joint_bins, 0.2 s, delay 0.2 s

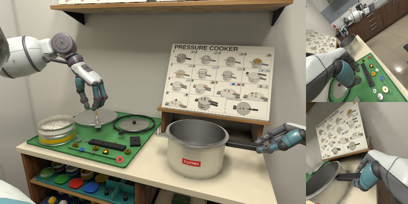R joints 98 61 -53 82 125 -59 9, 827 -320 110, -21 80 -57, 97 26 0, 10, tips 22 38 153, 23 81 154, 9 55 79. L joints 133 70 -81 109 118 -74 -35, 649 284 175, 0 2 -100, -25 97 1, 16, tips 22 -40 153, 30 -76 154, 6 -76 154. Torso joints 287. Base. Camera 137 -352 455, 79 52 -32, 56 -83 1

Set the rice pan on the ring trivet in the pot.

128 128 128 128 128 128 128 0 128 128 128 128 128 128 128 128 128 123 142 133 124 134 120 112 34 128 128 128 128 128 128 128 128 128 128 128 128 128
